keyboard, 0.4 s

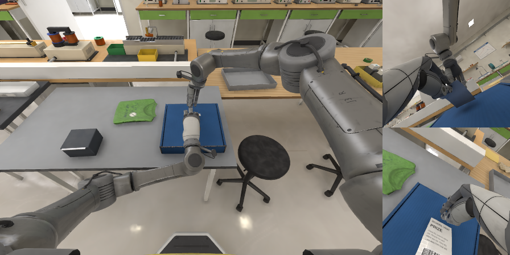R -6 508 601, -15 94 -31, -2 31 95, 0, tips 18 47 133, 25 58 136, 6 54 135, -12 55 131. L 7 487 497, -6 40 91, 5 91 -40, 0, tips 17 -44 134, 25 -55 136, 6 -57 135, -12 -53 130. Base. Head 0 49. Camera 624, 0 75 66, 100 0 0

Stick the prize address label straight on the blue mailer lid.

R> a1 f3 s4 L> d1 f3
